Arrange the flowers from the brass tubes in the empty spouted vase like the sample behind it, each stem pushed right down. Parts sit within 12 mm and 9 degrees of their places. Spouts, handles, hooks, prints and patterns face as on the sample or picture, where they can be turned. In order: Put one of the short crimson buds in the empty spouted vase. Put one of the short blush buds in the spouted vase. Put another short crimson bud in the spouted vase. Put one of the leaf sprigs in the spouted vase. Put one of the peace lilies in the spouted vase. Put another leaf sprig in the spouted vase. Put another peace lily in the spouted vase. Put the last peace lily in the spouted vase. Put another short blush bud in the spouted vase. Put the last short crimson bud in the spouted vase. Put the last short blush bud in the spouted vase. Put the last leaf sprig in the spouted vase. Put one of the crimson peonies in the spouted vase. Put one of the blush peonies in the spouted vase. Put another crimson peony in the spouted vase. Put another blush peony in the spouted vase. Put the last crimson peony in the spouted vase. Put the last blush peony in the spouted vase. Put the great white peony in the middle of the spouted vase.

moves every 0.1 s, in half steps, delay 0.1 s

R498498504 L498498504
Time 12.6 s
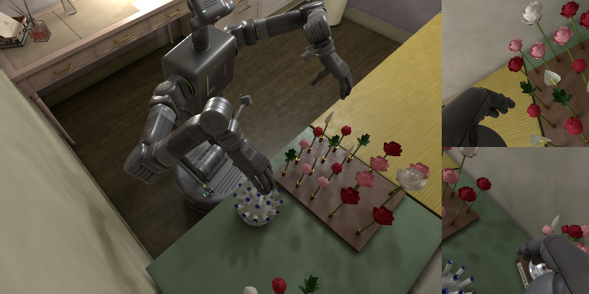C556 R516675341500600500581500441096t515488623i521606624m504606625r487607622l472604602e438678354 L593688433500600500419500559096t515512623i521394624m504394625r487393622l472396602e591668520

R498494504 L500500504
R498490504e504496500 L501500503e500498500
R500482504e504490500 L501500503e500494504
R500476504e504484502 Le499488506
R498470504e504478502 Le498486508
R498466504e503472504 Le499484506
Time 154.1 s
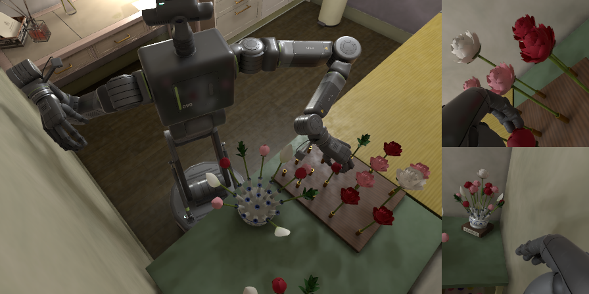C556 R390669378551586491526475407096t515488623i521606624m504606625r487607622l472604602e351705432 L598726374529596505422521559031t515477624i523432625m507431625r491460561l479460555e604665452

L501474498t500487498i500506499m499507498r500499497l500499498
L501452498t500486498l500499498
L499436497t500486497i499506499m500508498r500499498
L494420490503504499500i499507499m500508498r499499499l500499499
Re500498500 L481408479505508498500m500509497e500468482
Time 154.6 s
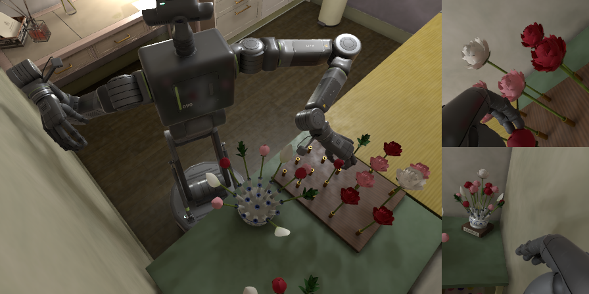C556 R390669378551586491526475407096t515488623i521606624m504606625r487607622l472604602e351705432 L598716374529596505422521559027t515475624i523434625m506432625r490459557l479459552e604662454

L467404468512514499500
L458406459519522498500t501486496r500498499
L452414453523526498500
L449422450522528500500
L445430448524528501500
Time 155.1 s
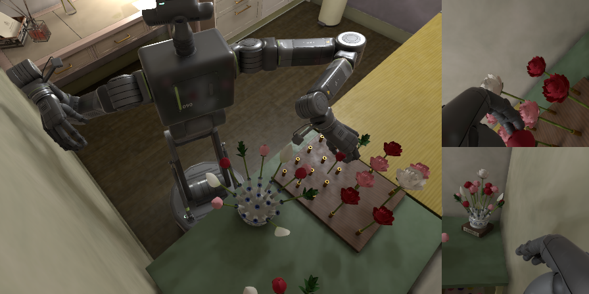C556 R390669378551586491526475407096t515488623i521606624m504606625r487607622l472604602e351705432 L589693365532594512434513574025t515474624i523435625m506433625r490457556l478459551e603653440

L442434446524530501500e478450424
L439438443525530504500
L436444441524528505500
L435452438524528505500
L432460435524528505500e452460418
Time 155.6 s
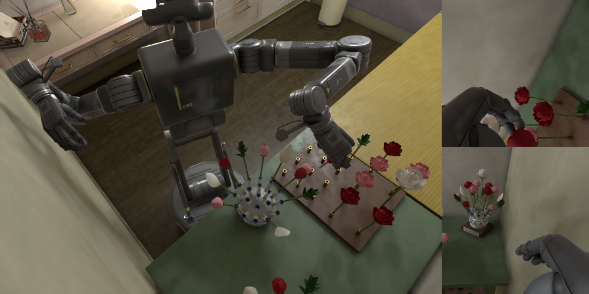C556 R390669378551586491526475407096t515488623i521606624m504606625r487607622l472604602e351705432 L573677352534591524454494589025t515474624i523435625m506433625r490457556l478459551e595642420

L429472431525528508500t500487497i500506498m500507498e443450422
L427482432524526510500e439458425
L426494429524524510500e434476418
L424512428524522510500e432498417
L422528428518520509500e428506419
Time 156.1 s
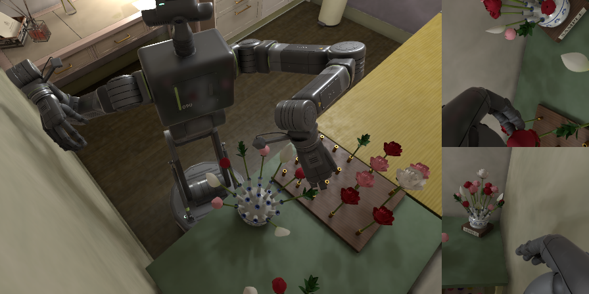C556 R390669378551586491526475407096t515488623i521606624m504606625r487607622l472604602e351705432 L554672336535586536477471593025t514474624i524436625m507433625r490457556l478459551e579634399

L422540428513514506500
L425550431
L428558435501502503500
L432564439
L436570441
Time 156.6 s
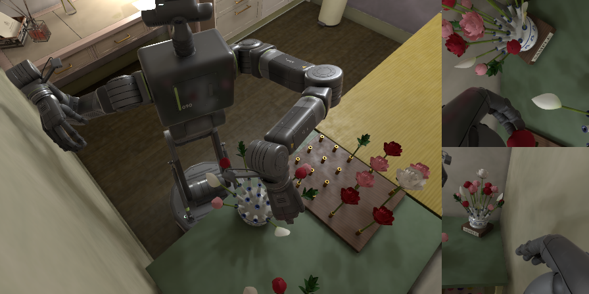C556 R390669377551586491526475407096t515488623i521606624m504606625r487607622l472604602e351705432 L535682320535584541486462591025t514474624i524436625m507433625r490457556l478459551e564638384

L438574445
L443576449
L452570458
L463558470
L479538483
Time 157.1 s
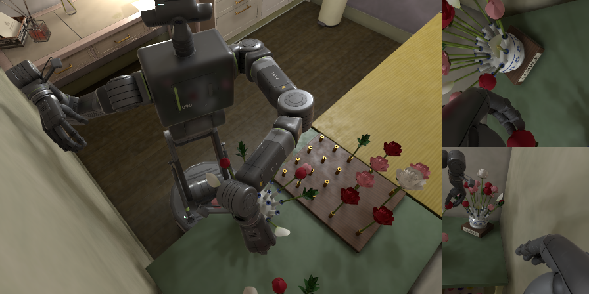C556 R390669377551586491526476407096t515488623i521606624m504606625r487607622l472604602e351705432 L518702305535585541486462591025t514474624i524436625m507433625r490457556l478459551e543651372

hold
L503502499
L502498501
hold
hold
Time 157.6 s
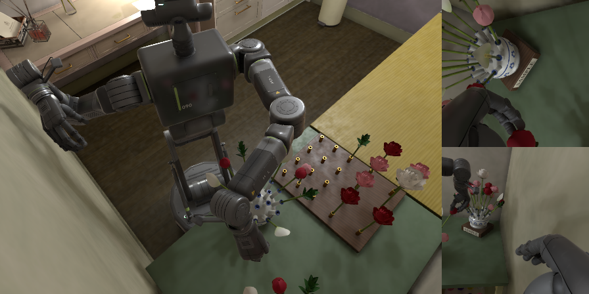C556 R390669377551586491526475407096t515488623i521606624m504606625r487607622l472604602e351705432 L516705304535585540486462592025t514474624i524436625m507433625r490457556l478459551e542653372

L502502501
L504504502499500502500
L504506504496500503500
L506506505
L505508507
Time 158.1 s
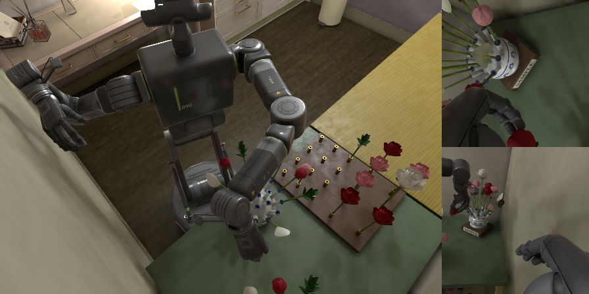C556 R390669377551586492526475407096t515488623i521606624m504606625r487607622l472604602e351705432 L516706304534586539487464592025t514474624i524436625m507433625r490457556l478459551e544653372

L505510507
L502512510
L503516513
L505520516
L507522517
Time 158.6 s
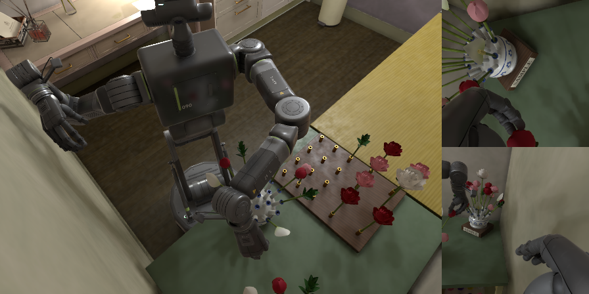C556 R390669377551586492526475407096t515488623i521606624m504606625r487607622l472604602e351705432 L517709306534586538487464592025t514474624i524436625m507433625r490457556l478459551e546654373

L506526519
L507530521
L507530521502498501500
L505526521
L505518516t502487497i499504499
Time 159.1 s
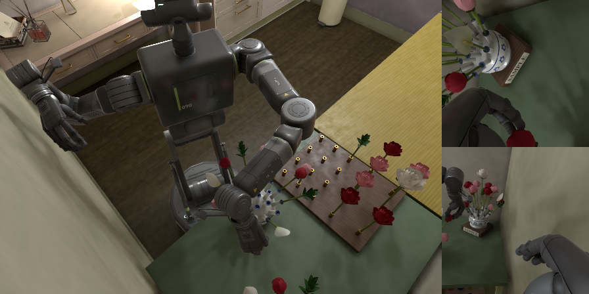C556 R390669377551586491526475407096t515488623i521606624m504606625r487607622l472604602e351705432 L518716311533586539486464592025t514474624i524436625m507433625r490457556l478459551e551658374

L504512509
hold
hold
L504506506
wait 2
L502502501t501494499i500503499m500503499
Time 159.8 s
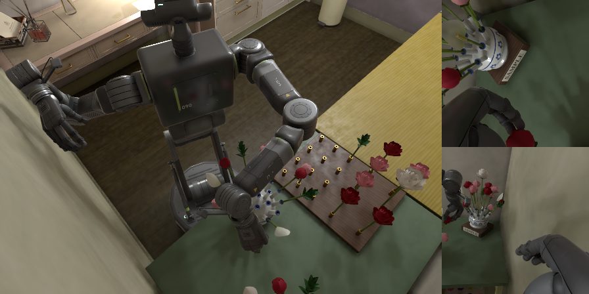C556 R390669377551586491526475407096t515488623i521606624m504606625r487607622l472604602e351705432 L518717312533586539486464592024t514474624i523436625m507433625r490457556l478459551e552658375

L499496497t500501500i500501500m500500501
L495482493i500499500m500499500
L490468488t500501500i500498500m500498500
L491456491t500501500i500497500m500498499
L496454504498500499500t500506500i500492500m500493500r500502502l500501502e496472500
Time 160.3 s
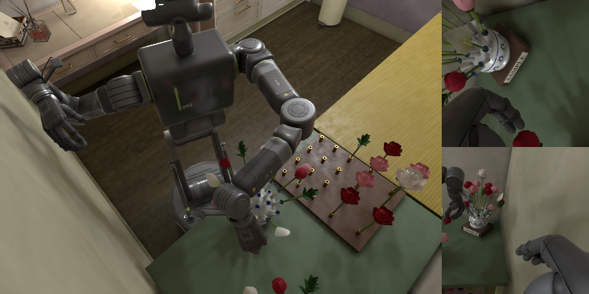C556 R390669377551586492526475407096t515488623i521606624m504606625r487607622l472604602e351705432 L516712310533586539486463592028t514476624i524434625m507431625r490457556l478459551e549656374

L513454533496496498500t500511500i500487500m500489500r500501504l500501503e529468514
L531458563495492497500t501509500r500501503e559466530
L549464585492484498500r500501506l501501505e578470541
L558470594490478497500i500498500e582472550
L562476596490474497500r500501504l501501504
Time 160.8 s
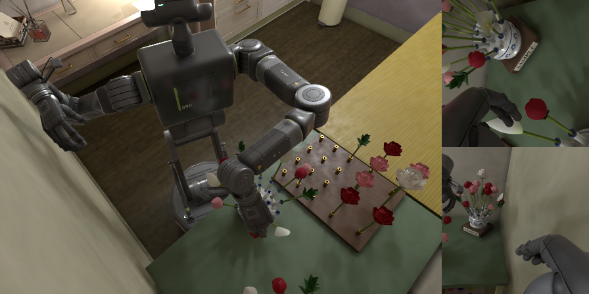C556 R390669377551586492526475407096t515488623i521606624m504606625r487607622l472604602e351705432 L522703324532587537478469592050t515486624i524421625m507420625r490460562l479460556e560649379

L567482594489474499500r500500502l500500502
L572494592488472501500r500500502
L579502589488472501500l500500501e577486579
L584512582489470504500e572484585
L589518578489470508500e574500598
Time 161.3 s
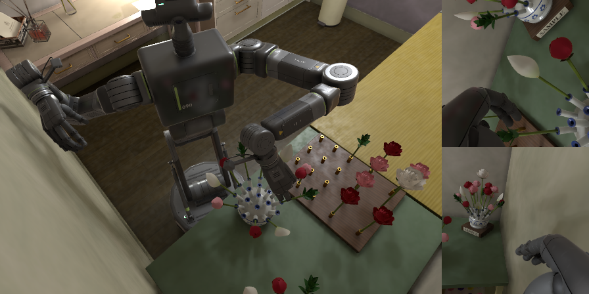C556 R390669378551586491526475407096t515488623i521606624m504606625r487607622l472604602e351705432 L542701349522592533455480587051t515486624i524420625m507420625r490460566l479461560e585645401

L593528573488470510500e572518606
L593534569488474510500
L588538562490478511500
L582540555493482510500
L569536541
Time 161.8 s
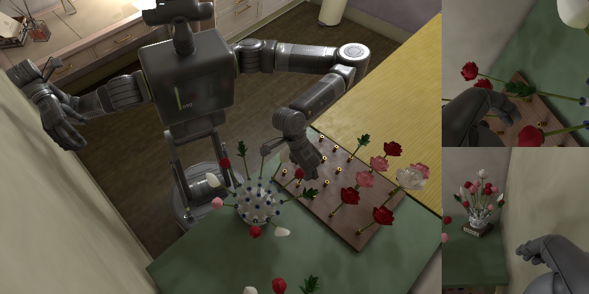C556 R390669378551586491526475407096t515488623i521606624m504606625r487607622l472604602e351705432 L562709364508596527440483578051t515486624i524420625m507420625r490460566l479461560e598650423

L551530528499496502500
L525516513
L508506502
hold
hold
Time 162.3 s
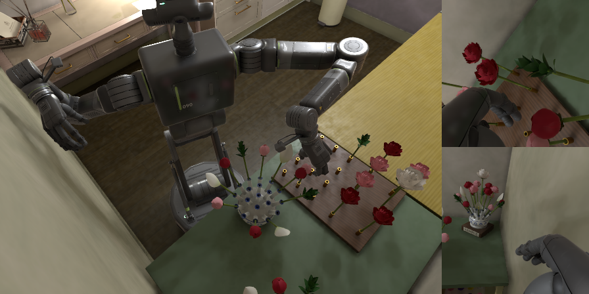C556 R390669378551586491526475407096t515488623i521606624m504606625r487607622l472604602e351705432 L570714370505596527437483576051t515486624i524420625m507420625r490460566l479461560e603655437

hold
L504518504t500495500i500504500m499505500
L506538510
L506550514500498500500t500495500i500505500m500505500
L505548512t500496500i500504500m500505500
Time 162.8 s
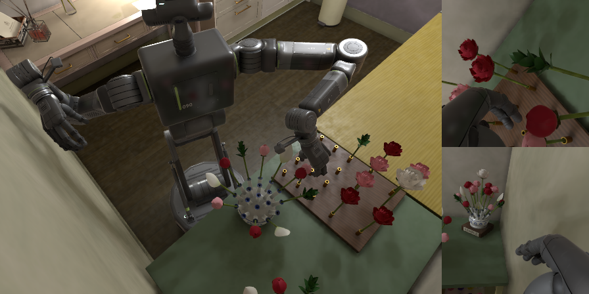C556 R390669378551586491526475407096t515488623i521606624m504606625r487607622l472604602e351705432 L571720372506596527437483576042t515482624i524425625m506425625r490460566l479461560e603658438

L503538508t500497500i500504500m500505500e502508505
L502526505t500497500i500504500m500505500
Lt500497500i500504500m500505500
L500506500t500500501i500504500m500505500
Lt500498500i500499500m500500499
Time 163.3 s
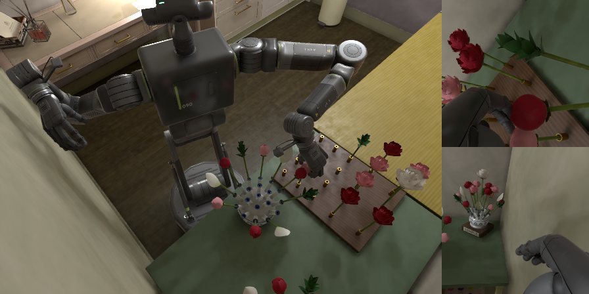C556 R390669378551586491526475407096t515488623i521606624m504606625r487607622l472604602e352705432 L571726373506596526437483576034t515480624i524430625m506432625r490460566l479461560e603659439

Lt501492499i499500500m500500499r500500498l500500498
L503502499t501489498i500501500m500501500r500500497l501500497
Lt501492499m500503500r500500497
Lt501492499i500505499m500505499r500500497l501499497
Lr500500497
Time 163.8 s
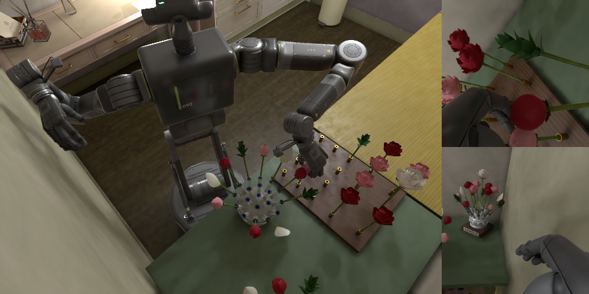C556 R390669378551586491526475407096t515488623i521606624m504606625r487607622l472604602e352705432 L571726373506596526437483576032t515477624i524430625m506431625r490460563l479461556e603659439

Li499505499m500505499r500500497l500500498
L503492499t501488498i499506499m500506499r500500497l500500498
L503476499t501486497i499506499m500506498l500500498
L501456498t501485497i499507499m500507498r500499497l500499498
L501444498m499508498l500499498
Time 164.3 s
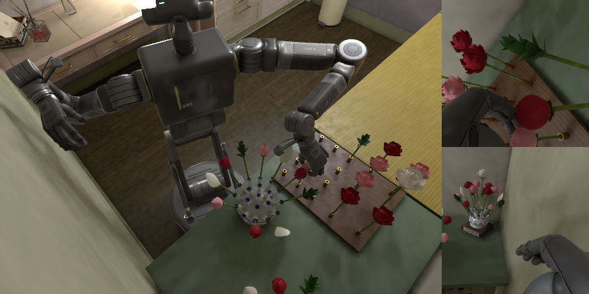C556 R390669378551586491526475407096t515488623i521606624m504606625r487607622l472604602e352705432 L571723373506596526437483576029t515476624i523431625m507433625r490460559l479460553e603659439

L507444490i500508498
L519450476r499499499l500499499
L534454454
L547456434t501489498i499505499m500505498r500498499e495480475
L551456420501502503500t501491498i499504499m500504498e491478464
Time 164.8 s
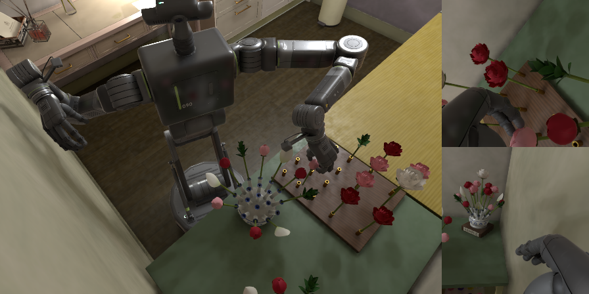C556 R390669378551586491526475407096t515488623i521606624m504606625r487607622l472604602e352705432 L577709365505596527437483576026t515475624i524433625m506435625r490458556l478458551e603654437

L547460414504508506500e488478456
L537466418508516511500t501490498i500505499
L527472428511524514500
L518480437512528517500t501488497i499506498m500506498
L512484441511528519500t501490498i499505499m500505499
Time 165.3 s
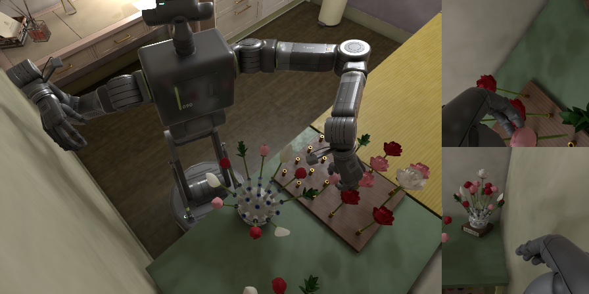C556 R390669378551586491526475407096t515488623i521606624m504606625r487607622l472604602e352705432 L585701348501595533449472581026t515475624i524433625m506434625r490457556l478458551e600650428

L503486441510528521500t501491498m500504499
L496490442509528522500t501490498m500505499
L487492442507528521500t501491498m500504498
L481494444506528523500t501490498m500505498
L475496447506528523500t501488497i499506498m500506498
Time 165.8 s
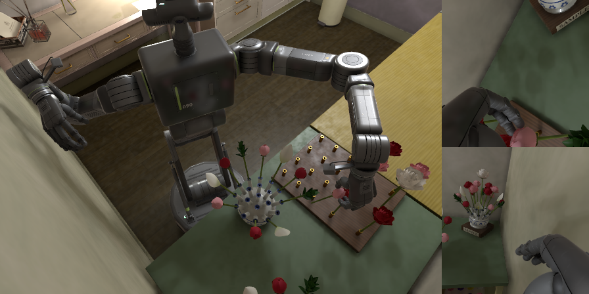C556 R390669378551586491526475407096t515488623i521606624m504606625r487607622l472604602e352705432 L583698332491590542480457588026t515475624i523433625m506434625r490457556l478458551e592651410

L471498452506528523500
L464504455505526525500t501486497i499508498m500507498
L461506458504524527500
L456514462504524527500
L452520467503524526500t501489498i500506499
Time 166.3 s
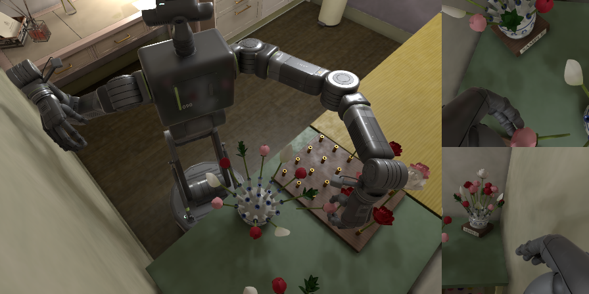C556 R390669377551586491526475407096t515488623i521606624m504606625r487607622l472604602e352705432 L574699322483585549508451587025t515474624i523433625m507435625r490457556l478458551e584654397

L451528478501520521500t501490498m499506498
L457532492500512513500t501491498i500505499m499505498e487518487
L472526502501504507500i499505499e502512501
L491514504e504506502
L501504503
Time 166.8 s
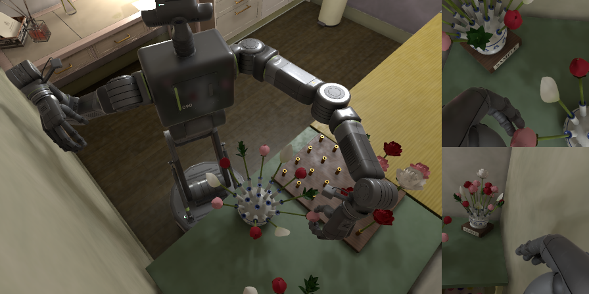C556 R390669377551586492526475407096t515488623i521606624m504606625r487607622l472604602e351705432 L563705319478582553525452584026t515475624i524433625m506435625r490457556l478458551e577659390

hold
hold
hold
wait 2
L504498502500502500500
hold
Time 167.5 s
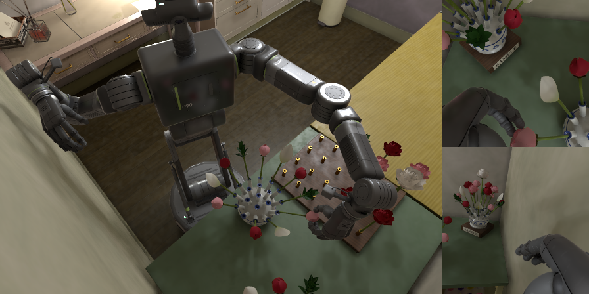C556 R390669377551586491526475407096t515488623i521606624m504606625r487607622l472604602e352705432 L563706319478582553524452584026t515475624i524433625m506435625r490457556l478458551e577659390

hold
hold
L499500502498498499500
L498500504495498497500
L497502505495498497500
L495504506495500497500
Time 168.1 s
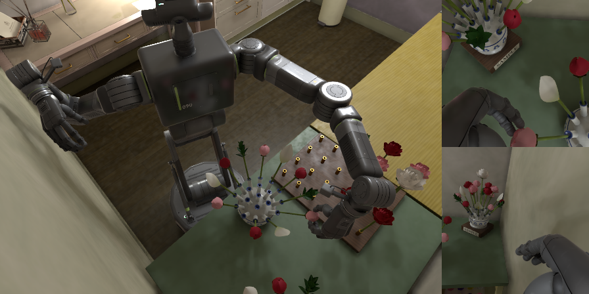C556 R390669377551586492526476407096t515488623i521606624m504606625r487607622l472604602e352705432 L563706319479583551524454585026t515475624i524433625m506435625r490457556l478458551e579659392

L495508506
L496512504498500499500
L495514506
L492516507
L490520511
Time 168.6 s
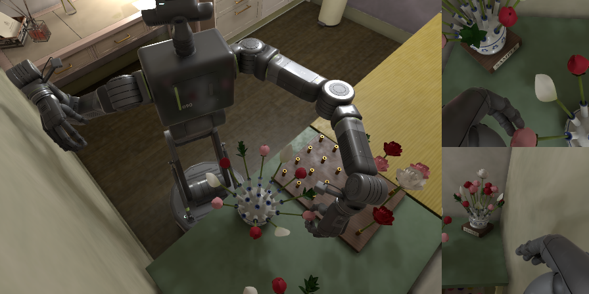C556 R390669377551586492526475407096t515488623i521606624m504606625r487607622l472604602e352705432 L561709321480585549523455586026t515475624i524433625m506435625r490457556l478458551e582661395

L489524513
L487528513t502489498
L487530513t502487497i499506498
L485528513t502486496i499507498m500506498
L487526513t503485496
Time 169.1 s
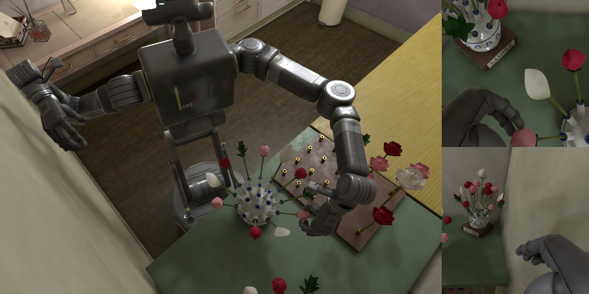C556 R390669377551586492526475407096t515488623i521606624m504606625r487607622l472604602e352705432 L558714323480585549523455586025t514475624i523434625m506435625r490457556l478458551e584664397

L490518511
L496512507
Lt502486497
hold
hold
L500502500t501493499i500503499m500503499
